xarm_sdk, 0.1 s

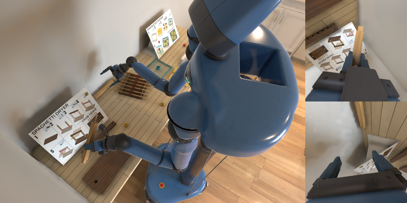R 633 -247 228, 72 39 -57, -70 38 -61, 94. L 512 259 278, 82 8 -57, 40 63 67, 23. Base. Camera 125 571 1234, 12 -58 -81, -97 -25 4
right.set_servo_cartesian([633.1, -247.5, 228.4, -133.2, 32.9, -88.4])
right.set_gripper_position(850)
left.set_servo_cartesian([512.2, 259.3, 278.5, 130.5, 28.6, 118.1])
left.set_gripper_position(211)
base.move(0.0, 0.0, 0.0)

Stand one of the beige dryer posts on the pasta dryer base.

right.set_servo_cartesian([632.8, -247.6, 222.6, -133.2, 32.9, -88.4])
left.set_servo_cartesian([511.9, 259.2, 273.2, 130.5, 28.7, 118.0])
left.set_gripper_position(3)
